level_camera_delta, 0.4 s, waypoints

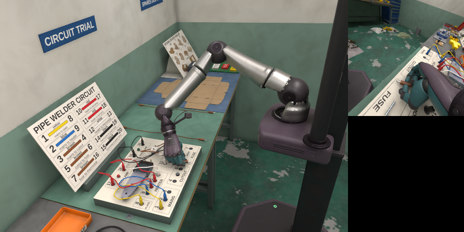R -7 773 928, 34 94 -2, -7 0 -100, 0, tips 18 35 106, 19 55 107, 6 44 70, -10 40 62, -21 40 56. Base. Camera 1591, -3 50 87, 100 7 0

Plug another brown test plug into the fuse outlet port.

R500481500500500500501t501507497i501494497m500500495r500500497l500500497 B500500500
